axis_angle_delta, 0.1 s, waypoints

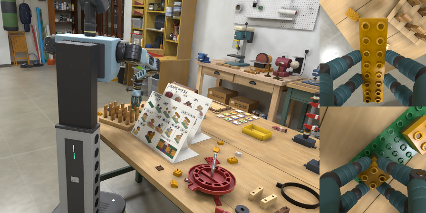R 542 -143 826, -1 3 -100, 99 -14 -1, 5, tips 19 -9 131, 19 12 130, -19 12 130, -19 -11 130. L 429 40 1051, 0 0 -100, -96 -29 0, 25, tips 19 21 130, 19 -20 131, -19 -20 131, -19 21 131. Base. Camera -1331 -645 1501, 93 16 -33, 19 -98 7

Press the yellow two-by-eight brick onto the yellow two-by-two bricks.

right position: -0.1 0.0 -0.8; rotation: -0.44 0.15 -0.88 0.6; gripper: 0.0; thumb: -0.2 1.2 -0.5; index: 0.3 -1.8 -0.8; middle: 0.3 -2.0 -1.1; ring: 0.3 1.9 -0.9
left position: 0.0 0.0 0.0; rotation: 0.24 0.00 -0.97 0.6; gripper: 1.1; thumb: 0.0 -1.8 -0.6; index: 0.0 3.1 -1.6; middle: 0.0 3.2 -1.7; ring: 0.0 -3.0 -1.4
base: 0.0 0.0 0.0
